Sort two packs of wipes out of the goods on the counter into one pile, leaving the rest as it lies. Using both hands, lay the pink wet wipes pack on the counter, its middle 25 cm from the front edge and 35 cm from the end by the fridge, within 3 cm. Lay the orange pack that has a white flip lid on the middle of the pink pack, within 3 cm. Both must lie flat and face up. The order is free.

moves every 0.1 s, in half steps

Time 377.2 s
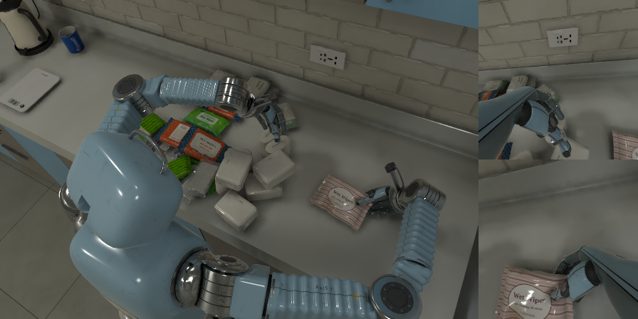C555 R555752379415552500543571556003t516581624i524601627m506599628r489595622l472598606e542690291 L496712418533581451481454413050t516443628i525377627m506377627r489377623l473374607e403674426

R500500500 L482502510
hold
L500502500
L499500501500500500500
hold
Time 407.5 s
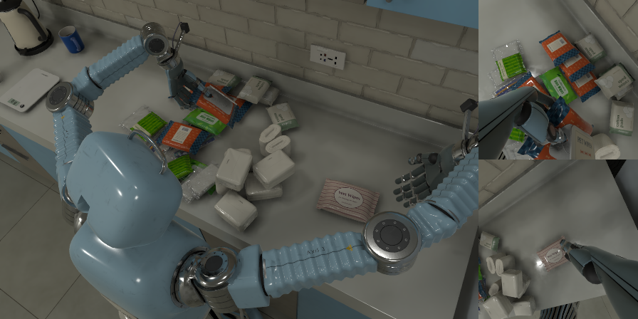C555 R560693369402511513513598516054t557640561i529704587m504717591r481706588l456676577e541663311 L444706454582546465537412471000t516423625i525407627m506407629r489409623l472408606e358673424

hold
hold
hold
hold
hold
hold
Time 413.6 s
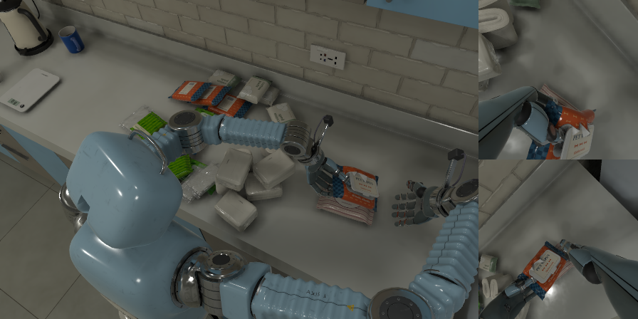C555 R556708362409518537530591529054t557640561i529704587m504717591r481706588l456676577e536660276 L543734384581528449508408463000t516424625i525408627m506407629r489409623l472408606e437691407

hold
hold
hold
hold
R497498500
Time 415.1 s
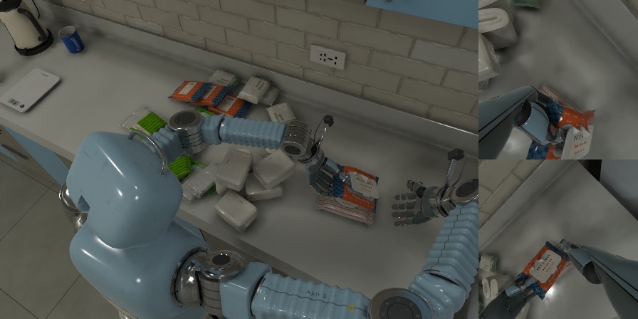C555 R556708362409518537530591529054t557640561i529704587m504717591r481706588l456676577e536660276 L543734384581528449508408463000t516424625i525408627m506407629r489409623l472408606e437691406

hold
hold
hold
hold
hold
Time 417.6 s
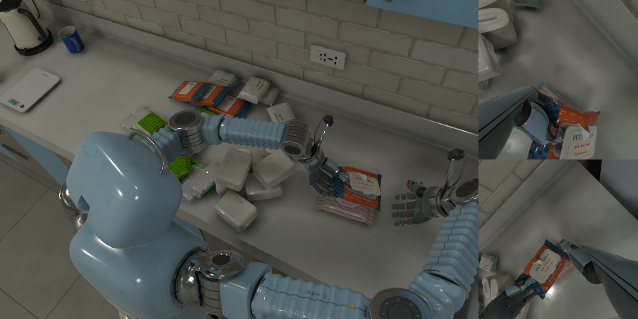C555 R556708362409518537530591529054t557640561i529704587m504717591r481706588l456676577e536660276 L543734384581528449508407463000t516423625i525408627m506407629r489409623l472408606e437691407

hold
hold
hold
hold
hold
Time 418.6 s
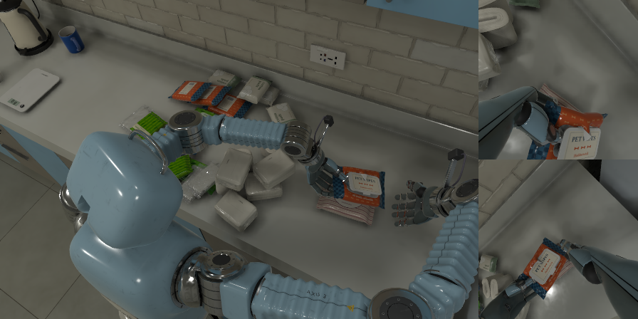C555 R556708362409518537530591529054t557640561i529704587m504717591r481706588l456676577e536660276 L543734384581528449508408463000t516423625i525408627m506407629r489409623l472408606e437691406

hold
hold
hold
hold
hold
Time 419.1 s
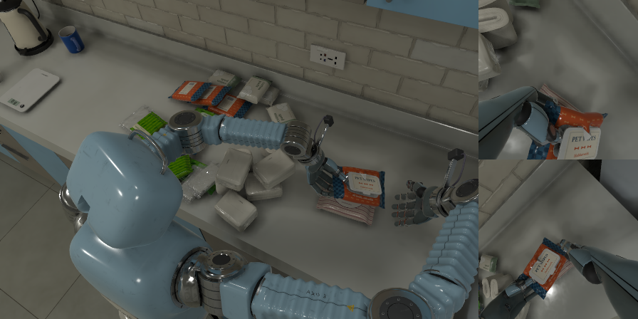C555 R556708362409518537530591529054t557640561i529704587m504717591r481706588l456676577e536660276 L543734384581528449508408463000t516423625i525408627m506407629r489409623l472408606e437691406

hold
hold
hold
hold
hold
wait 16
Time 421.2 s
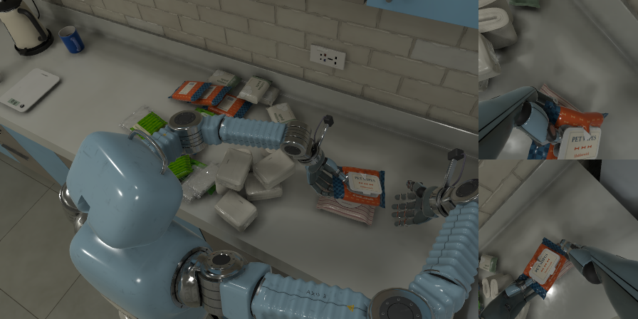C555 R556708362409518537530591529054t557640561i529704587m504717591r481706588l456676577e536660276 L543734384581528449508407463000t516423625i525408627m506407629r489409623l472408606e437691406

L497502503500504500500
R499500501 L496508504500508500500
R493502510 L492518509500516500500
R485506519 L489526509500524500500
R478510529501498501500 L489526509500526500500
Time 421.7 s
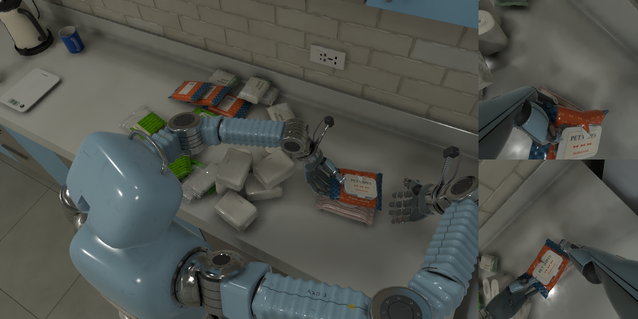C555 R554709365409518536530591529054t557640561i529704587m504717591r481706588l456676577e537660277 L542739386573528438503408462000t516423625i525408627m506407629r489409623l472408606e435693407

R475512534 L489526509500524500500
R475512537500500503500 L490524507501516499500
R474512536500500503500 L493522504500508500500e494506503
R476514527501500501500 L492518503
R479516519501500501500 L494512503
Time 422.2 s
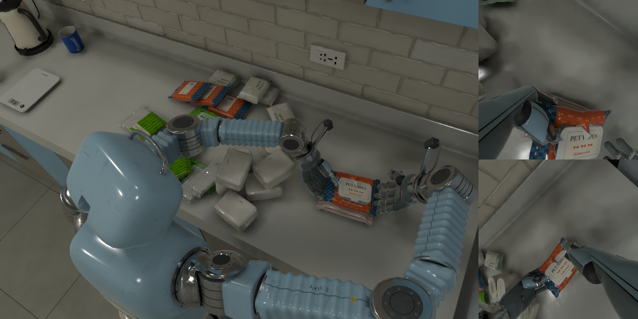C555 R548713374408516536527591530054t557640561i529704587m504717591r481706588l456676577e539663281 L539744387566528430499408462000t516423625i525408627m506407629r489408623l472408606e434696408

R483516512 L494508500
R486516506 L497504500
R489514503
R489512503m501501500
Rr499500500
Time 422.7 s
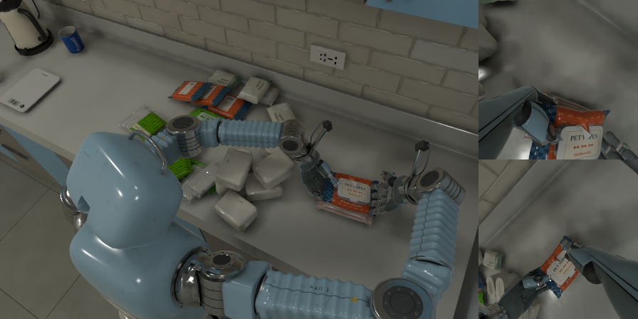C555 R545717375408516536528591530055t557640561i529704587m505719590r481706587l456676577e539664281 L539745387566529431500408462000t516423625i525408627m506407629r489409623l472408606e433697408

Rm500499503
Rm500499503
Rm499499502
Rm499500500
Rm499499502
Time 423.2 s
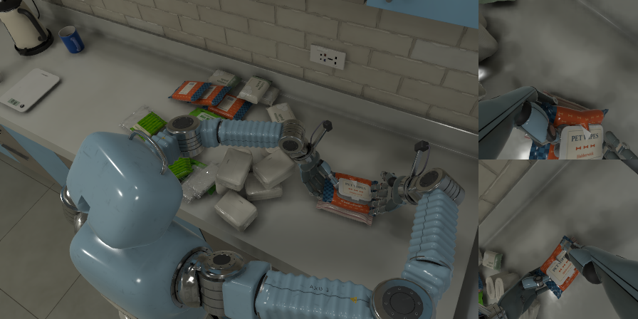C555 R545717375408516536528591530054t557640561i529704587m505718592r480706587l456676577e539664281 L539745387566529431500408462000t516423625i525408627m506407629r489409623l472408606e433697408

hold
Rm500499501
Rm500499500
Rm500500499
Rm500499499
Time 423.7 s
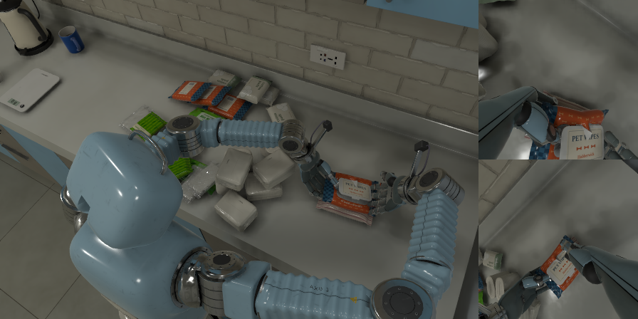C555 R545717375408516536528591530055t557640561i529704587m505719590r480706587l456676577e539664281 L539745387566529431499408462000t516423625i525408627m506407629r489409623l472408606e433697408

Rm500499501
Rm500498502
Rm500500501
hold
hold
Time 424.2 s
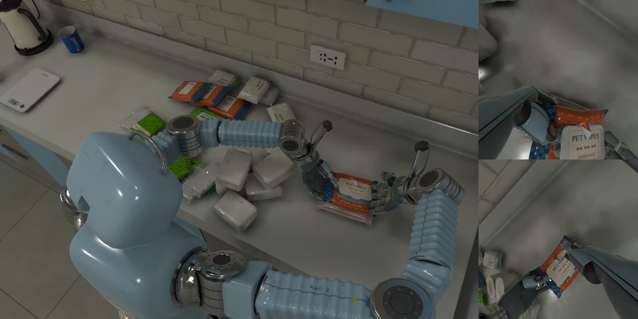C555 R545717375408516536527591530055t557640561i529704587m505718590r480706587l456676577e539664281 L539745387566529431500408462000t516423625i525408627m506407629r489409623l472408606e433697408

Rm500498503
hold
Rm500498503
Rm500498504
hold
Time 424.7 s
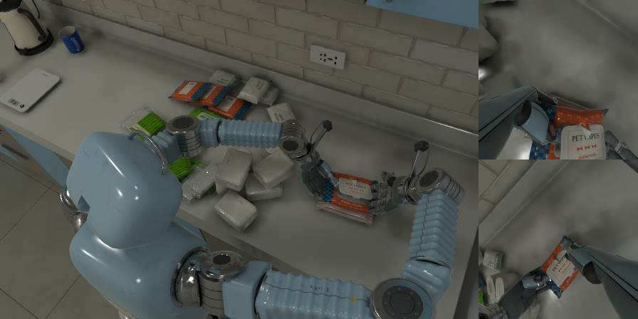C555 R545717375408516536527591530054t557640561i529704587m505717592r480706587l456676577e539664281 L539745387566529431500408462000t516423625i525408627m506407629r489409623l472408606e433697408

hold
Rm499499502
Rm499500501
hold
Rm500500501
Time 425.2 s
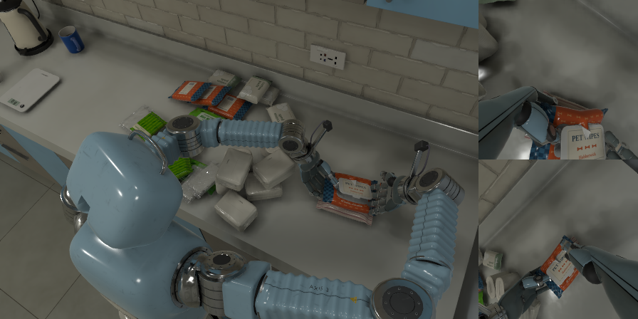C555 R545717375408516536528591530054t557640561i529704587m504718592r480706587l456676577e539664281 L539745387566529431500408462000t516423625i525408627m506407629r489409623l472408606e433697408

Rm500499500
Rm500499501
Rm500499500
hold
hold
Rm500499502
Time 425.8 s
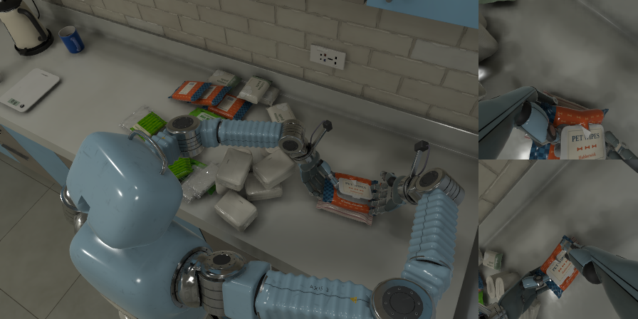C555 R545717375408516536527591530054t557640561i529704587m504717591r480706587l456676577e539664281 L539745387566529431500408462000t516423625i525408627m506407629r489409623l472408606e433697408

Rm500499503
hold
Rm500499502
hold
hold
Rm500500501
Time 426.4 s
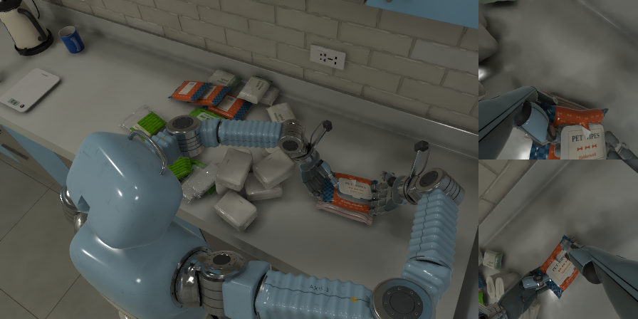C555 R545717375408516536528591530054t557640561i529704587m505717592r480706587l456676577e539664281 L539745387566529431500408462000t516423625i525408627m506407629r489409623l472408606e433697408

hold
Rm500500501
Rm500500499
Rm500500499
hold
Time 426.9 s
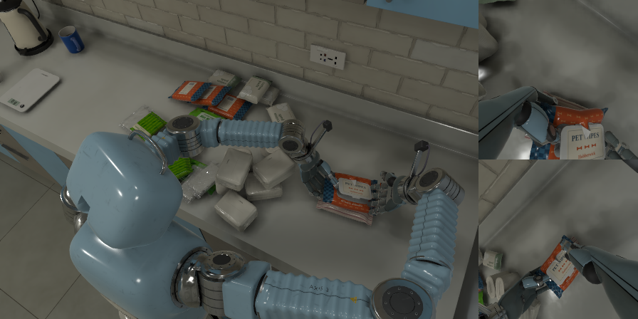C555 R545716375408516536527591530055t557640561i529704587m505719590r480706587l456676577e539664281 L539745387566529431500408462000t516423625i525408627m506407629r489409623l472408606e433697408

Rm500499502
Rm500498503
hold
Rm500498503
hold
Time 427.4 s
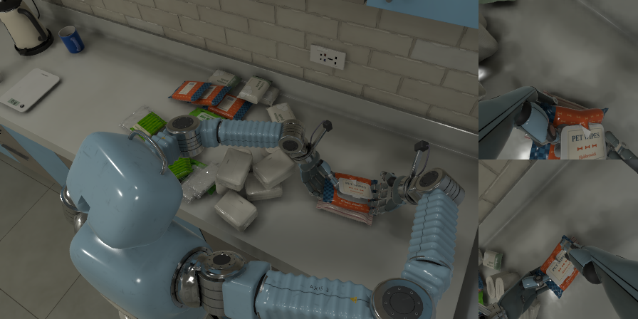C555 R545717375408516536527591530054t557640561i529704587m505718591r480706587l456676577e539664281 L539745387566529431500408462000t516423625i525408627m506407629r489409623l472408606e433697408

hold
hold
hold
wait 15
Rm499500502
hold
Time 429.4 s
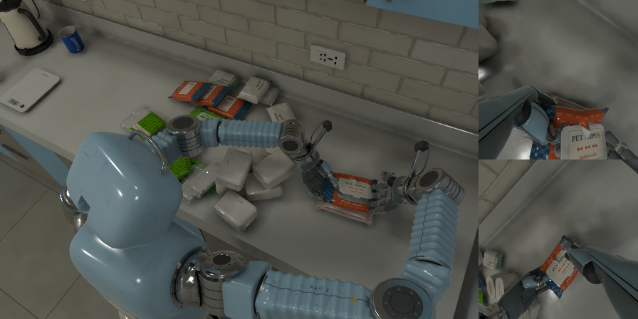C555 R545717375408516536528591530054t557640561i529704587m504718591r480706587l456676577e539664281 L539745387566529431500408462000t516423625i525408627m506407629r489409623l472408606e433697408

hold
Rm500496507
Rm501495508
Rm501495508
Rm501501498
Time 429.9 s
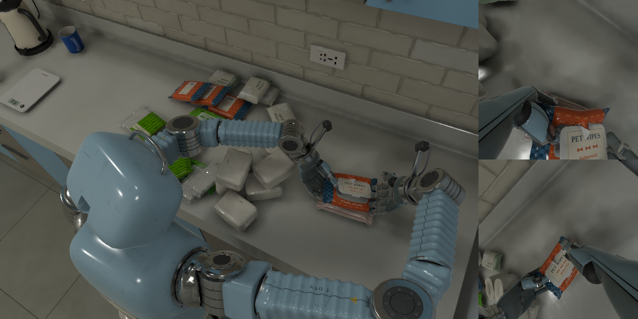C555 R546717375408517536528591530053t557640561i529704587m504715597r480706587l456676577e539664281 L539745387566529431500408462000t515423625i525408627m506407629r489409623l472408606e433697408

hold
Rm501503494
Rm500501496
R497498500m500501496 Li498508497m500508496l500499500
R500486500m500501495 L499498499502498507500t502494500i499501499m501501497r500495500l500494501
